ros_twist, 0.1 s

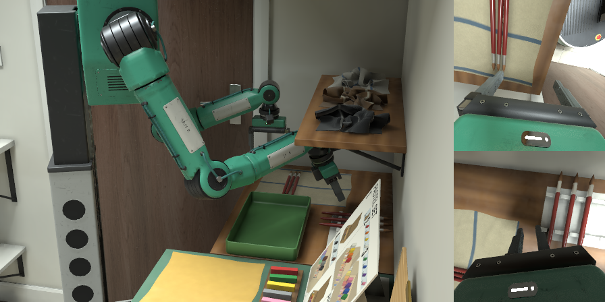R 663 -137 859, 42 -2 -91, -5 -100 0, 26. L 514 188 887, 1 0 -100, -94 35 -1, 110. Base. Camera 113 -1744 1629, 12 93 -35, 99 -13 -1

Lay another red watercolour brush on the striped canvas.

right_twist: {linear: {x: 0.019, y: -0.131, z: -0.003}, angular: {x: -0.04, y: -0.06, z: -0.55}}
right_gripper: {position: 0.026}
left_twist: {linear: {x: 0.000, y: 0.000, z: 0.000}, angular: {x: 0.00, y: 0.00, z: 0.00}}
left_gripper: {position: 0.110}
cmd_vel: {linear: {x: 0.000, y: 0.000}, angular: {z: 0.00}}
